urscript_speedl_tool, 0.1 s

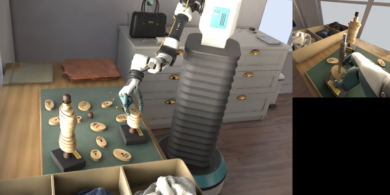R 22 672 1118, 33 86 -39, -77 1 -64, 34, tips 16 12 124, 14 77 125, 7 46 63, -10 43 55, -22 42 50. Base. Camera 822, 5 47 88, 99 -11 0

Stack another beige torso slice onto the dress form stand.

speedl(in_tool([-0.041, -0.011, -0.077, -0.05, -0.05, 0.12]), a=5)
rq_move(107)
set_thumb([0.000, -0.020, 0.000])
set_index([0.005, 0.038, 0.000])
set_middle([0.000, 0.004, 0.018])
set_ring([0.000, -0.001, 0.012])
set_little([0.005, -0.006, 0.026])
set_base([0.000, 0.000, 0.00])
